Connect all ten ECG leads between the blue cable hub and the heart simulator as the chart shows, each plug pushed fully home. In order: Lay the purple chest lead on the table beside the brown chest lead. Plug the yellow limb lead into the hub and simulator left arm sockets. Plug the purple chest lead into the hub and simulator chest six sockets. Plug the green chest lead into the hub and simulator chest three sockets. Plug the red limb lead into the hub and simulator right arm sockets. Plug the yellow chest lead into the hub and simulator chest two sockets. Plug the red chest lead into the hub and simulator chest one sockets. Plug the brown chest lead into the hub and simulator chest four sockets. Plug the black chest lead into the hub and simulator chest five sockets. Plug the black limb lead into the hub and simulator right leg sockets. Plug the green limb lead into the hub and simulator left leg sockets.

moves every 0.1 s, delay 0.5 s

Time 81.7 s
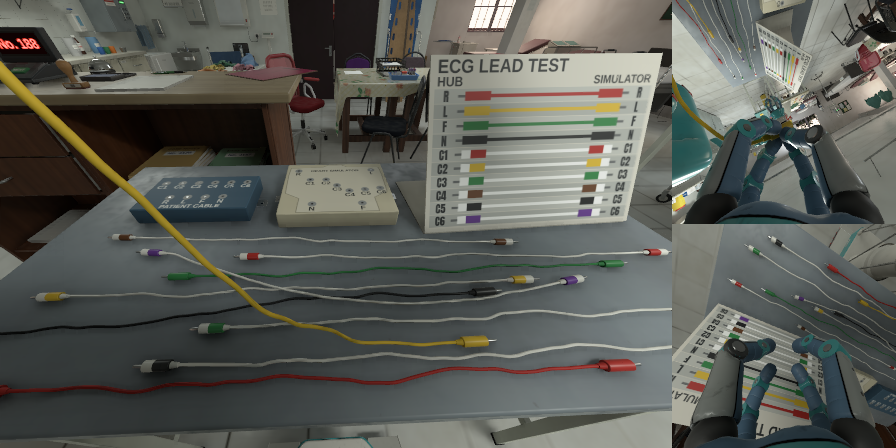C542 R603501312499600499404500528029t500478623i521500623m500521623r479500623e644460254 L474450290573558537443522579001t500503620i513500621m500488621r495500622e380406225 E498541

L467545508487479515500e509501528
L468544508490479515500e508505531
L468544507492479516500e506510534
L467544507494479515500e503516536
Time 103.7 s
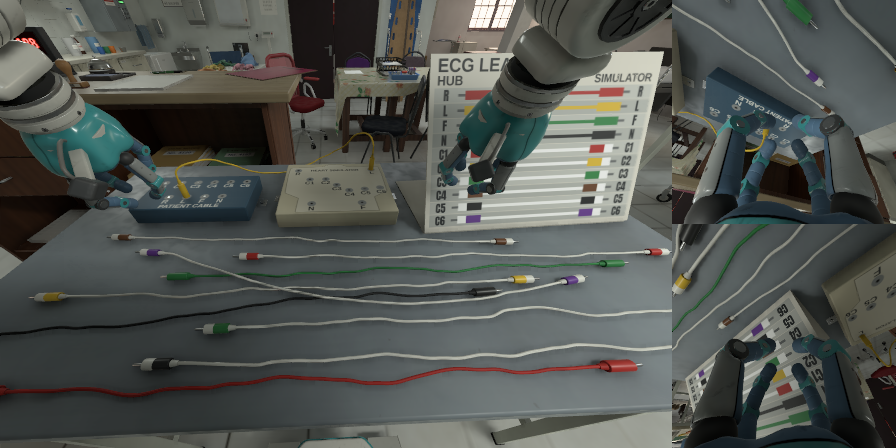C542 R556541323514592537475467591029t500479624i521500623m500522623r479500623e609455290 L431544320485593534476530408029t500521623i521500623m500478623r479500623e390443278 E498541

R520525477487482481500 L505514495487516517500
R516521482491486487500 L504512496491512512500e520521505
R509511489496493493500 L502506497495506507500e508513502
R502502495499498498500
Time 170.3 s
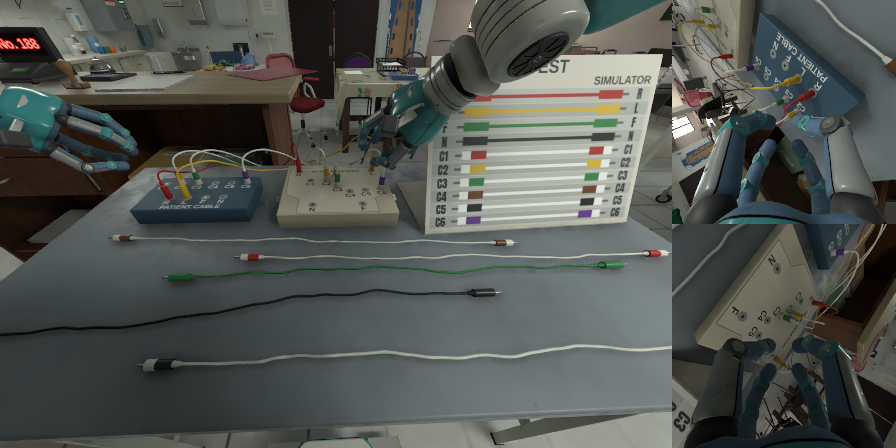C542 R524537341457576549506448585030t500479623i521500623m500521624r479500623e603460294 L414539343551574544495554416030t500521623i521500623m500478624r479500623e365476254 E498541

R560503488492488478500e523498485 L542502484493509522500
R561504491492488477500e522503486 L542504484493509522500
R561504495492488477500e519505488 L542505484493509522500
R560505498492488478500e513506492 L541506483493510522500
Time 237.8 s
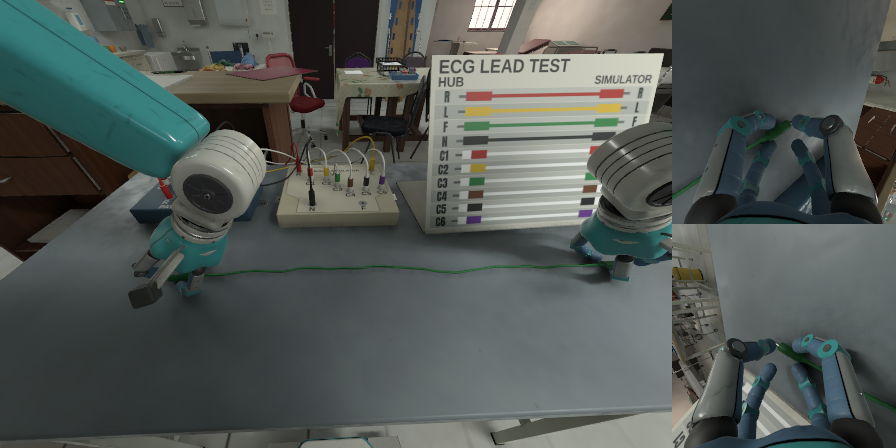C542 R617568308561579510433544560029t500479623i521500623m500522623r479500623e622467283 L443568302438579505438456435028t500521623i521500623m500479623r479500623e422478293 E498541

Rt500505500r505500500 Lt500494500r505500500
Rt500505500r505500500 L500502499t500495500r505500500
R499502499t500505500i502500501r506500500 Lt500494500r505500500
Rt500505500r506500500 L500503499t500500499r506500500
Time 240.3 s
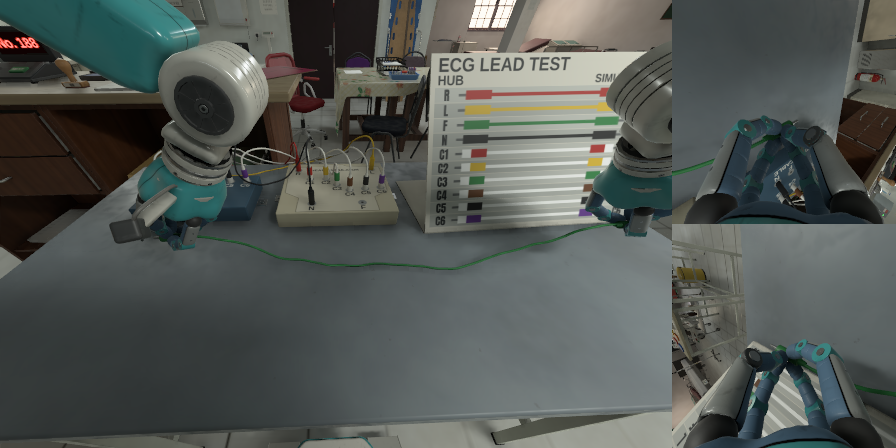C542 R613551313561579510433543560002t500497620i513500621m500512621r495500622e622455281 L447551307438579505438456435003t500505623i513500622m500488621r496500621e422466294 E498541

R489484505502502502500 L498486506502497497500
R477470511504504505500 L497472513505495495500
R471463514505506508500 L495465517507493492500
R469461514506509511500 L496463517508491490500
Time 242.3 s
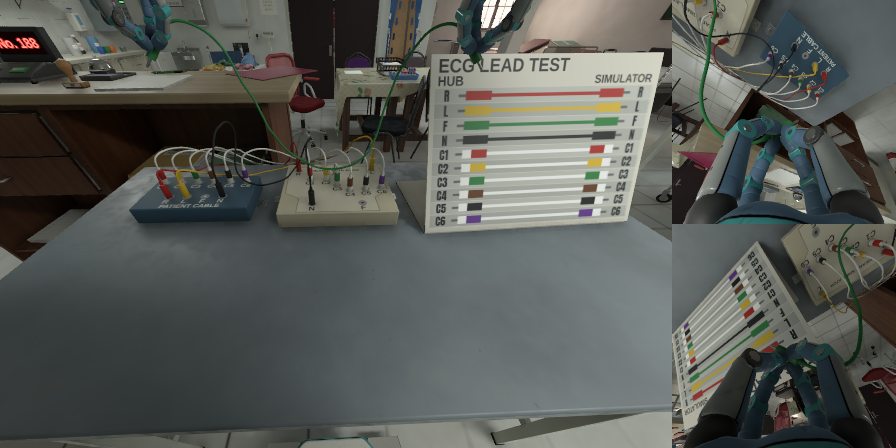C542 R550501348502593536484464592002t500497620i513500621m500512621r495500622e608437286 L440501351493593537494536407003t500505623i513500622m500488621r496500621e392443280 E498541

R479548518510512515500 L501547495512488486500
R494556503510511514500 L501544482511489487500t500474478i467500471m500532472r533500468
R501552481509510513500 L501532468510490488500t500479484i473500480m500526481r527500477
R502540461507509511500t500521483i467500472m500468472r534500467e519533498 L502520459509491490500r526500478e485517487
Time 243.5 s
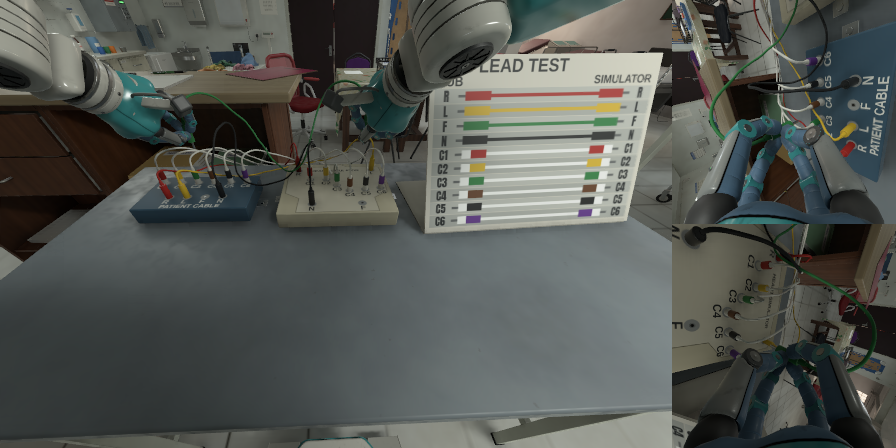C542 R518533350479565574553444564002t500497620i513500621m500512621r495500622e594469297 L437534349510565576561556444003t500504622i513500622m500488621r495500621e376475270 E498541

R500518499 L500513499
R500505499
L500498499
hold
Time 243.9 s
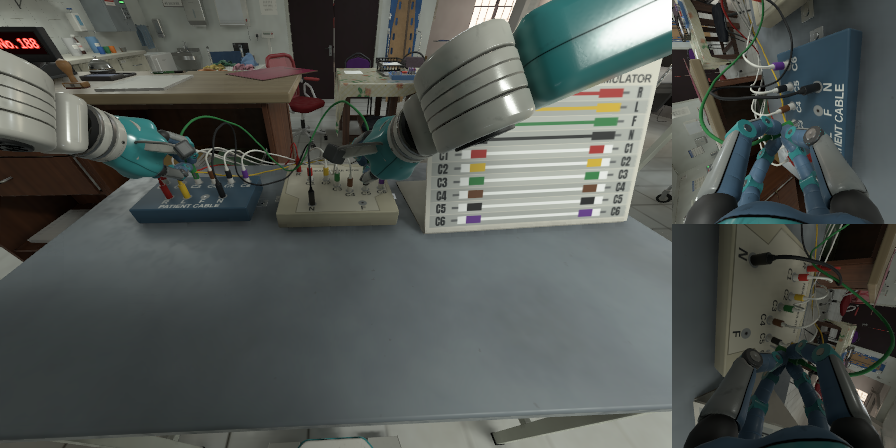C542 R518545338479564574553444564002t500497620i513500621m500512621r495500622e595478296 L437546343510565576562555445003t500504623i513500622m500488621r495500621e375483266 E498541

hold
hold
hold
R500497500
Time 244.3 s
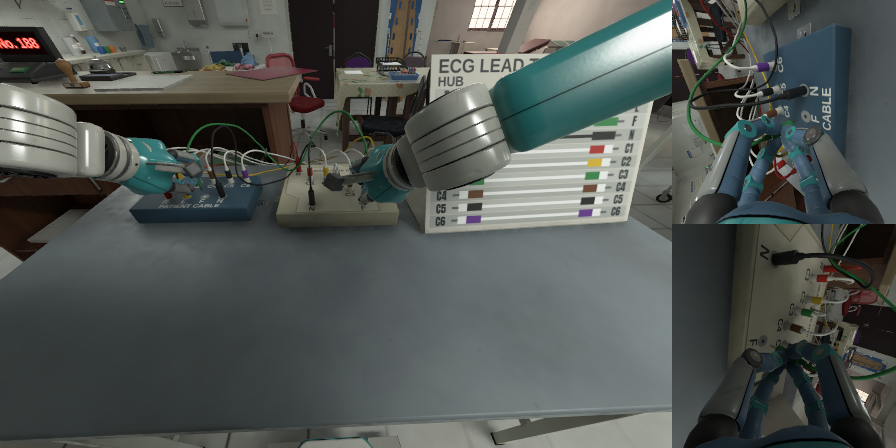C542 R518552337479564574553444564002t500497620i513500621m500512621r495500622e594484295 L437552343510565576562555445003t500504623i513500622m500488621r495500621e376487266 E498541

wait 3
R499504497 L502502497
R498509495 L504507496499500500500
R499508497 L502507498
R500504501 L499504501
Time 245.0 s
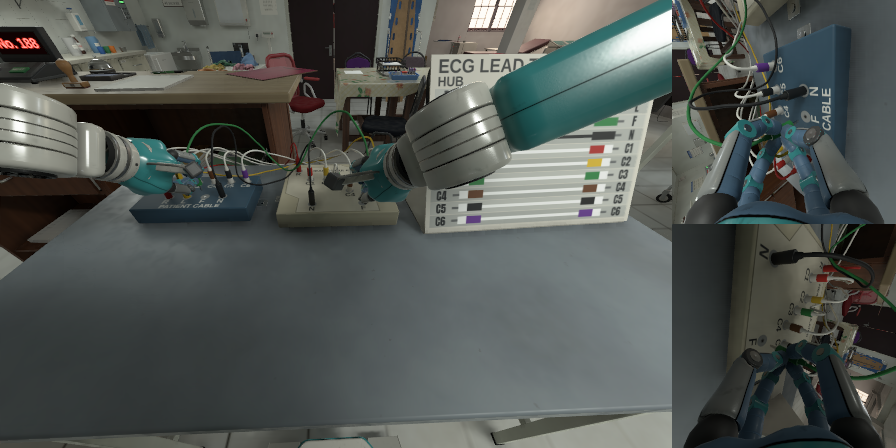C542 R518552338479564574553444564002t500497620i513500621m500512621r495500622e594484295 L437552343510565576562555445003t500504623i513500622m500488621r495500621e376487266 E498541

R501502503 L497502502
R502502502 L497502502
R502502501 L499502501
R501502500 L500501500
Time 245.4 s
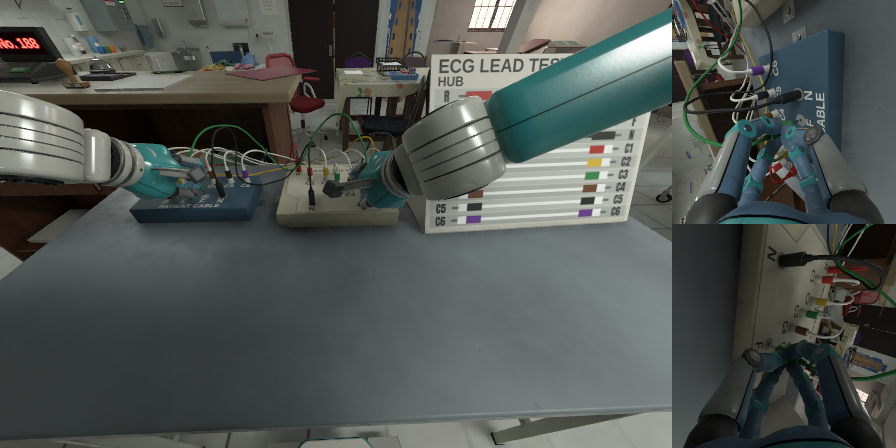C542 R518554337479564574553444564002t500497620i513500621m500512621r495500622e593486294 L438554342510565575562555444003t500504623i513500622m500488621r495500621e377488266 E498541

R500503499 L501502499
R500503498 L501503498r527500478
R500503498t500518486i470500477m500471477r531500472 Lt500477483i471500478m500527479r528500475
Rt500521483i467500473m500468473r534500467 Lt500475480i468500474m500531475r531500471
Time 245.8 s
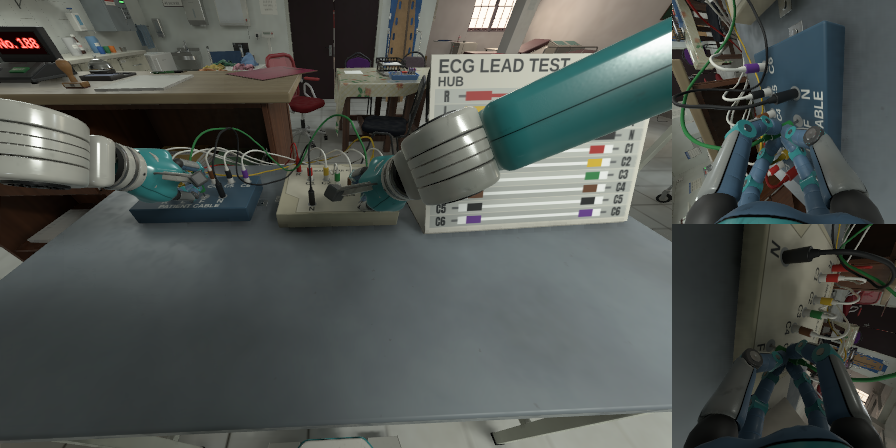C542 R519556338479564574553444564002t500497620i513500621m500512621r495500622e593487294 L437556343510565575562555444003t500504623i513500622m500488621r495500621e377489266 E498541

Rt500523480i465500468m500465468r536500462 Lt500473477i466500470m500533471r534500466
Lt500472475i465500468m500535469r535500464
L501500499
R500503499e497500501 L501503499
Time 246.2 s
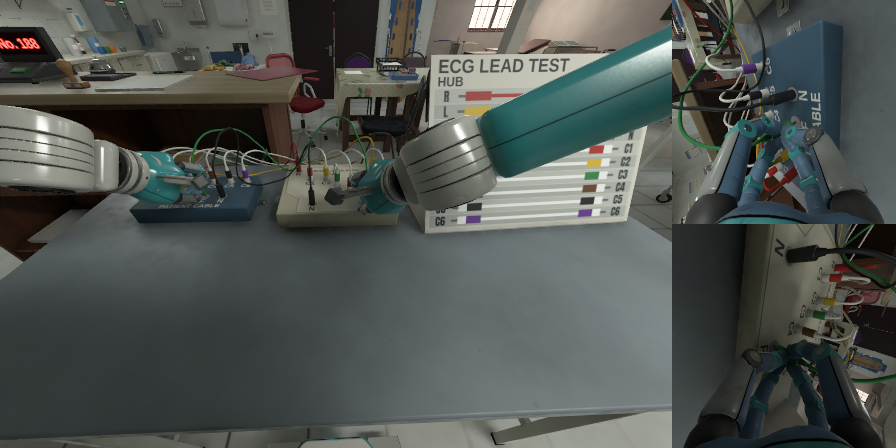C542 R518558338479564574553444563002t500497620i513500621m500512621r495500622e593489294 L437557343510565575562555444003t500504623i513500622m500487621r495500621e377491266 E498541

R500506499 L500506499
R500509499 L500509499
R500511499 L500510499
R500509499m500466469 L500509499
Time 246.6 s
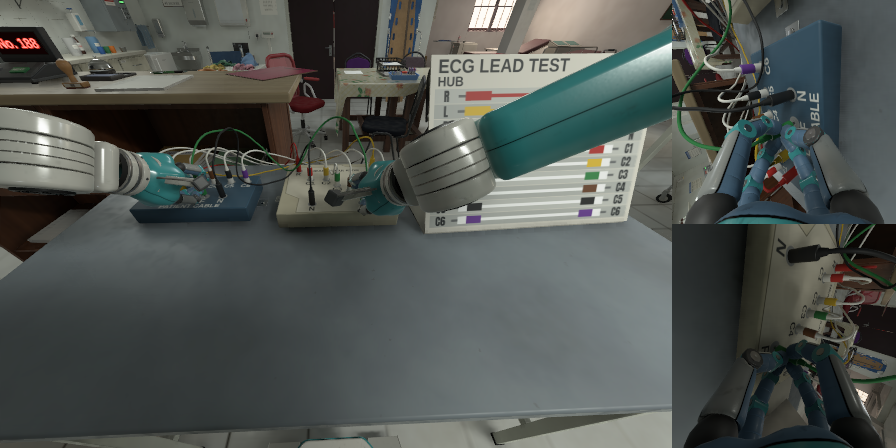C542 R518558338479564574553444563002t500497620i513500621m500512621r495500622e593489294 L437557343510565575562555444003t500504622i513500622m500488621r496500621e378491266 E498541

R501509499r536500463 L500508499
hold
hold
R501504499t500520484i467500473m500468473r533500468 L500504499t500476479i467500472m500532473r532500469
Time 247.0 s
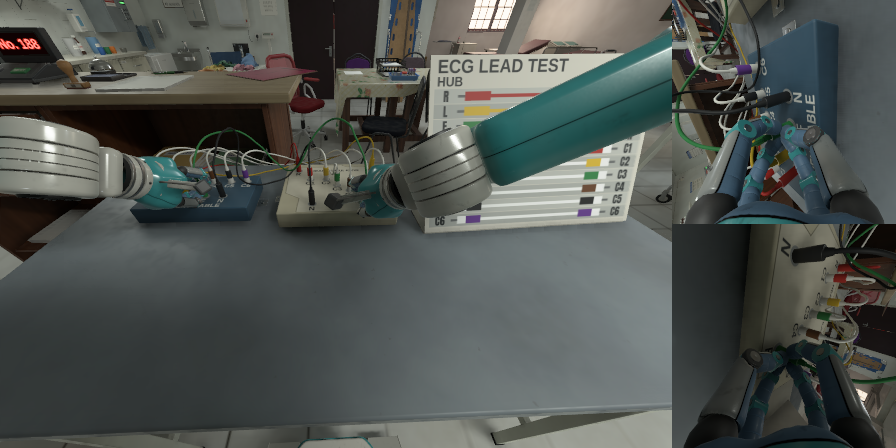C542 R518560338479563575553443563002t500497620i513500621m500512621r495500622e592490294 L437559343510564576562556445003t500504622i513500622m500488621r495500621e378492266 E498541

R501500499t500506494i480500487m500481487r518500485 L500501499t500490490i480500486m500519487r516500486
R501498499t500490502i499500499m500499499r495500498 L500499499t500508499i499500499m500501499r494500499
R501497499t500484503i506500502m500507502r486500501 L500498499t500515501i506500502m500493502r485500502
R500496499i507500502m500508502 L500496499i507500502m500493502r486500503
R500494500i506500501m500508502 L500494499i507500502m500493502
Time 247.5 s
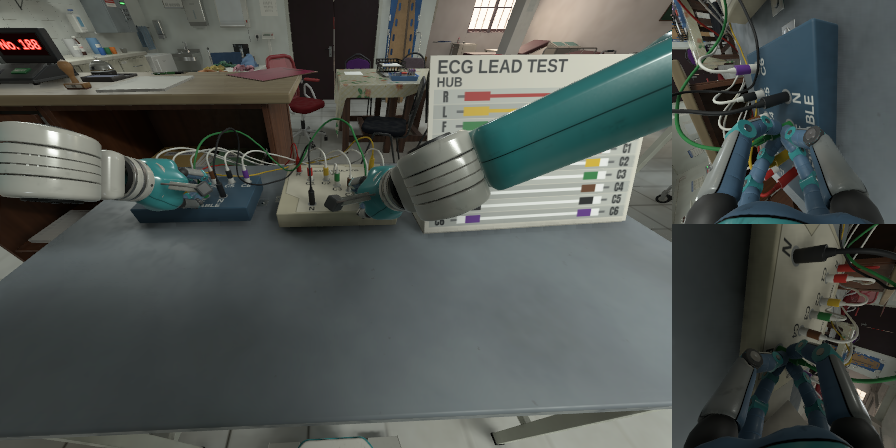C542 R518560339479563575553443562002t500497620i513500621m500512621r495500622e592491294 L437559344510564576562556445003t500504622i513500622m500488621r495500621e378493266 E498541

R501489495t500497501i504500501m500505501e501491502 L499489495e496490500
R503483489t500497500i503500500r496500500 L499483489t500503500i503500500m500497500r496500500
R505477483i501500500 L498476483t500502500r497500500
R506475480t500498500r498500500 L498475480
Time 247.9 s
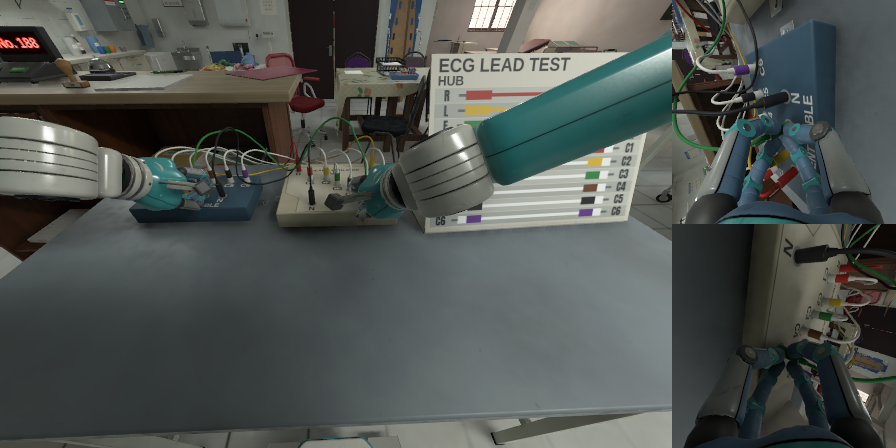C542 R518559337479564574553444564011t500489621i515500622m500514622r490500621e593490294 L437559343510565575562555444012t500511621i514500622m500485622r491500620e378492266 E498541

R504483486 L499482486m500501500
R501493494 Lm500501500
hold
hold
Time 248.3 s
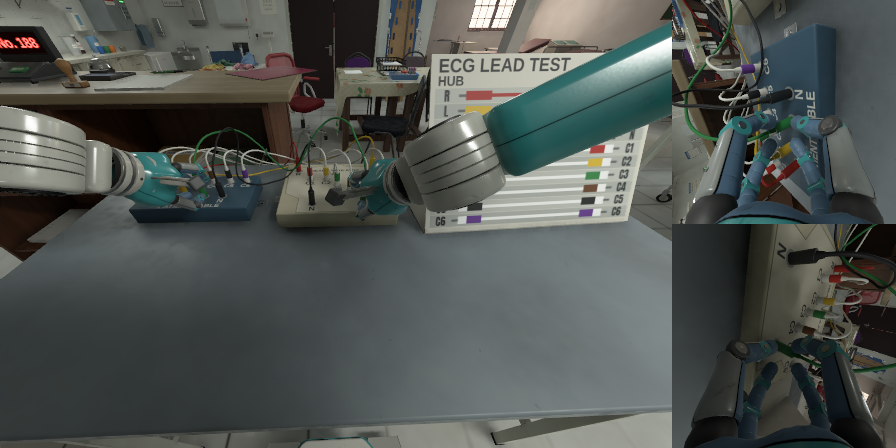C542 R519556335479564574553444564027t500481623i521500623m500521623r481500623e594487294 L437555340510565575562555444027t500520623i521500624m500479624r481500623e376489265 E498541

hold
hold
hold
hold
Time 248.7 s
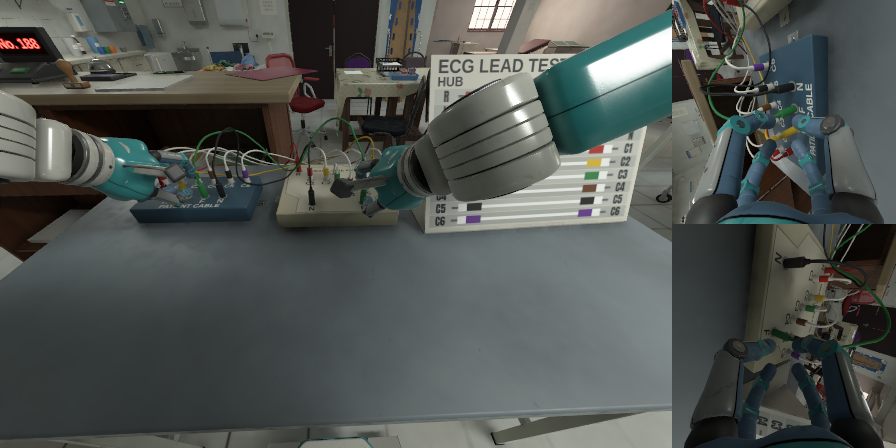C542 R521549330479564574553444564029t500479623i521500623m500522623r479500623e597484294 L436549335510565575562555444029t500521623i522500623m500479623r479500623e372485263 E498541

R500499499
hold
hold
hold
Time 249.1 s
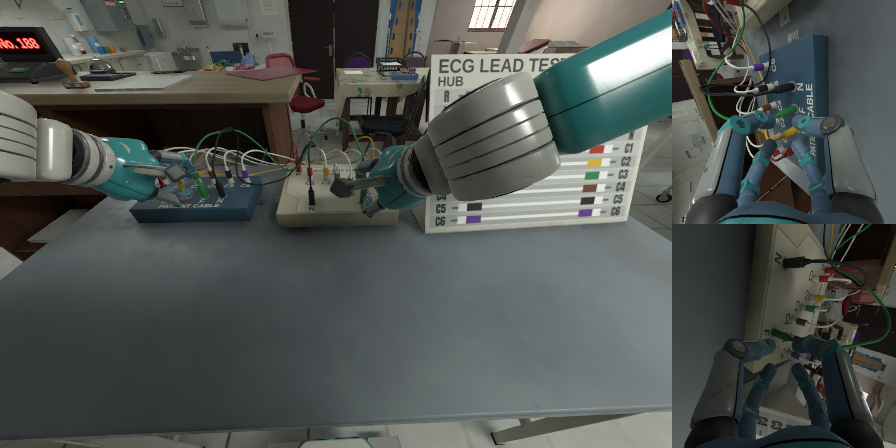C542 R521549330479564574553444564029t500479623i521500623m500522623r479500623e597484294 L436549335510565575562555444028t500521623i522500623m500479623r479500623e373485262 E498541

R501490494e501494501 L499489492
R503482487e503490501 L498480485
R505476482e507485501 L497473480
R507474481 L496472477
R511476482 L490478475
R515481483 L484486475
R518492489 L481496478e487487478
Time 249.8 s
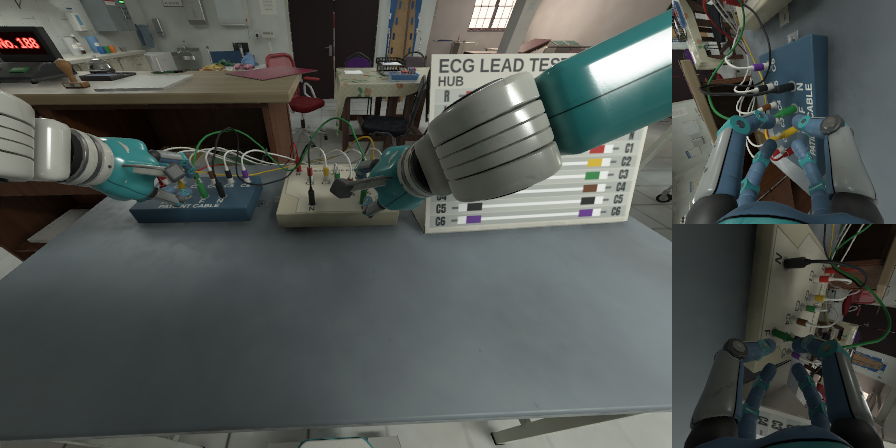C542 R521548329479564574553444564029t500479623i521500623m500522623r479500623e597483294 L436548334510565575562555444028t500521623i522500623m500479623r479500623e372484262 E498541

R518501496 L482503484e489490481
R512504499 L488504491
hold
hold
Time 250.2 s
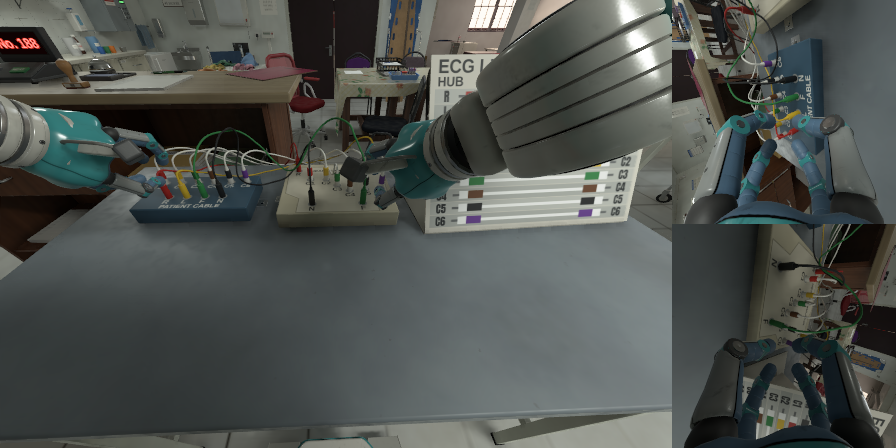C542 R524539322479564574553444564029t500479623i521500623m500522623r479500623e601478294 L433538325510565575562555444028t500521623i522500623m500479623r479500623e366477256 E498541

hold
hold
hold
hold
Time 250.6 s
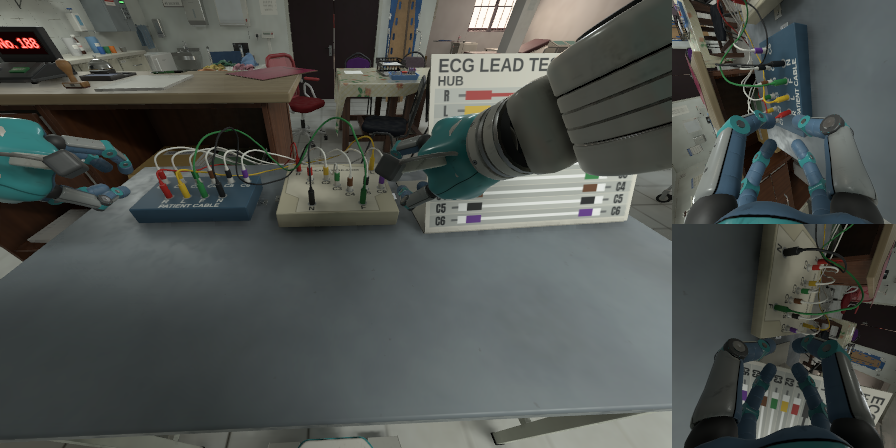C542 R530538319479564574553444564029t500479623i521500623m500522623r479500623e608476291 L426538318510565575562555444028t500521623i522500623m500479623r479500623e362473248 E498541

hold
hold
hold
hold
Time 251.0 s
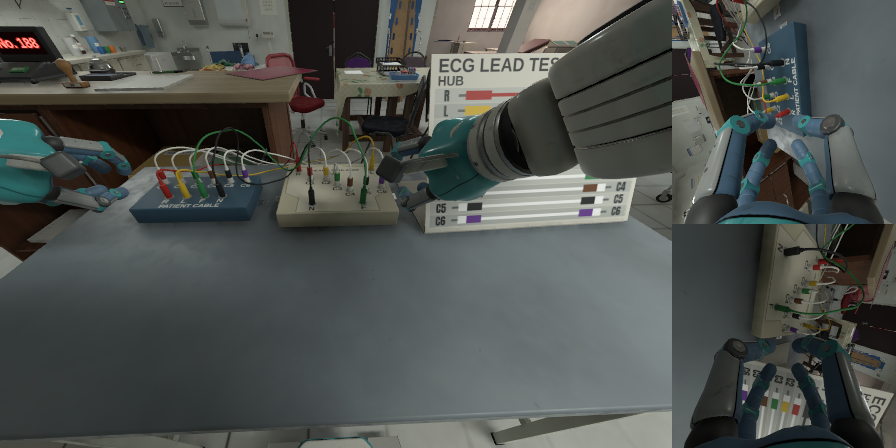C542 R530538319479564574553444564029t500479623i521500623m500522623r479500623e608476291 L426538318510565575562555444028t500521623i522500623m500479623r479500623e362473248 E498541

hold
hold
hold
hold
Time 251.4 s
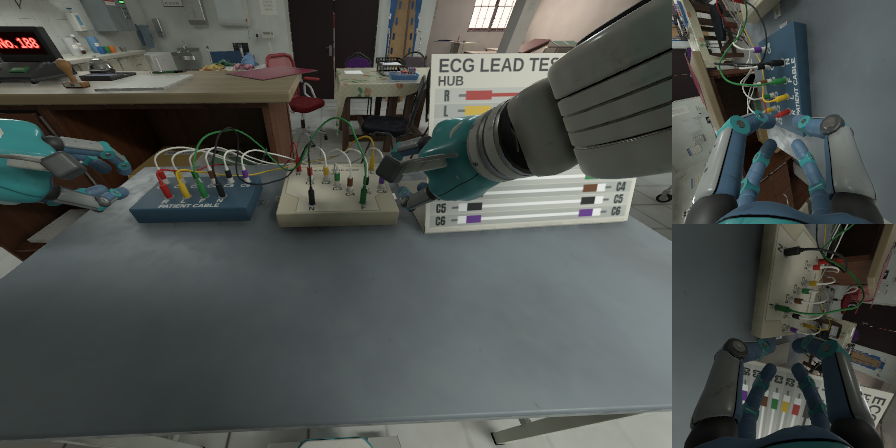C542 R530538319479564574553444564029t500479623i521500623m500522623r479500623e608476291 L426538318510565575562555444028t500521623i522500623m500479623r479500623e362473248 E498541

done
